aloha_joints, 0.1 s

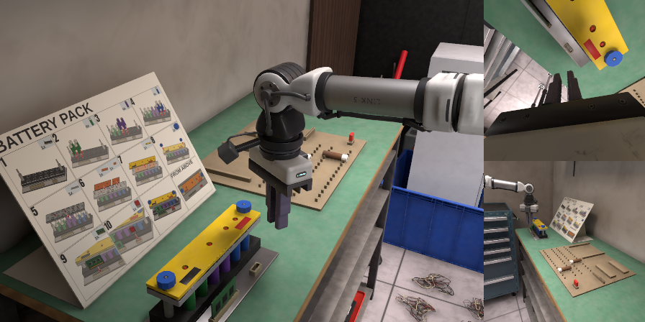R joints -90 106 93 105 75 84 -66, 630 294 119, -1 1 -100, 79 -62 -2, 13. Torso joints 614. Base. Camera 445 924 557, 33 -83 -45, -93 -37 0
[-1.567, 1.857, 1.616, 1.836, 1.315, 1.470, -1.155, 0.12, 0.614, 0.000, 0.000, 0.000]

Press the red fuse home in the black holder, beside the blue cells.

[-1.562, 1.851, 1.564, 2.016, 1.313, 1.472, -1.035, 0.22, 0.614, 0.000, 0.000, 0.000]
